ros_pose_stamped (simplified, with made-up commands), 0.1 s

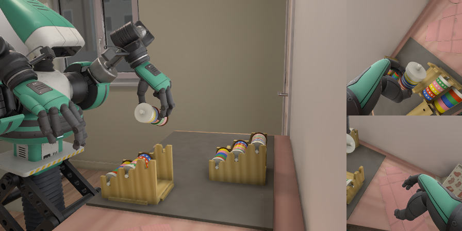R 411 -298 1089, 1 17 -98, 100 -7 0, 65, tips 15 7 124, 23 87 125, 6 87 125, -10 40 66, -22 39 59. L 480 -28 1099, -21 20 -96, -98 1 22, 38, tips 15 -20 124, 23 -73 125, 6 -73 125, -10 -43 55, -22 -42 50. Base. Camera 878 -763 1260, -41 89 -20, 91 41 -4
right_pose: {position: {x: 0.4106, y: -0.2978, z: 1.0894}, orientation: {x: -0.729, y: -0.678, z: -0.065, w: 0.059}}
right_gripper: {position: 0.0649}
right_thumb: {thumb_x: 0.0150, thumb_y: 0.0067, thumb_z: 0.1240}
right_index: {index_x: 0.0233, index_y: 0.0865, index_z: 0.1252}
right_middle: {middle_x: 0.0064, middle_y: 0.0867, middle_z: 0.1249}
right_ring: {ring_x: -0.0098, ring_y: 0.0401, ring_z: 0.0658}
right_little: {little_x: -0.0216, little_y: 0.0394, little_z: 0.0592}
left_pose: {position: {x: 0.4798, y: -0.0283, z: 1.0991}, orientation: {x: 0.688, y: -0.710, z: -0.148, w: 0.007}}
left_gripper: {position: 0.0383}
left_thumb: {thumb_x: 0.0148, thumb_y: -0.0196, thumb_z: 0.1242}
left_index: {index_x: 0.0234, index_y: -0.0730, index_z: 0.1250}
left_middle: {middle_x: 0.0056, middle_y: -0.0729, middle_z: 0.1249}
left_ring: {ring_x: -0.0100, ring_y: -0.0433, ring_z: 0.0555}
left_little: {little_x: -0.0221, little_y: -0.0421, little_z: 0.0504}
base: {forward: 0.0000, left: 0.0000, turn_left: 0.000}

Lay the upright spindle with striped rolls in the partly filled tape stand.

right_pose: {position: {x: 0.4104, y: -0.2975, z: 1.0897}, orientation: {x: -0.729, y: -0.679, z: -0.065, w: 0.060}}
right_gripper: {position: 0.0648}
right_thumb: {thumb_x: 0.0152, thumb_y: 0.0065, thumb_z: 0.1241}
right_middle: {middle_x: 0.0065, middle_y: 0.0865, middle_z: 0.1249}
right_ring: {ring_x: -0.0098, ring_y: 0.0400, ring_z: 0.0654}
right_little: {little_x: -0.0208, little_y: 0.0395, little_z: 0.0594}
left_pose: {position: {x: 0.4837, y: -0.0331, z: 1.0562}, orientation: {x: 0.704, y: -0.683, z: -0.189, w: -0.050}}
left_gripper: {position: 0.0237}
left_thumb: {thumb_x: 0.0177, thumb_y: -0.0507, thumb_z: 0.1150}
left_index: {index_x: 0.0219, index_y: -0.0572, index_z: 0.1211}
left_middle: {middle_x: 0.0053, middle_y: -0.0574, middle_z: 0.1199}
left_ring: {ring_x: -0.0102, ring_y: -0.0435, ring_z: 0.0554}
left_little: {little_x: -0.0213, little_y: -0.0412, little_z: 0.0509}
base: {forward: 0.0000, left: 0.0001, turn_left: 0.000}
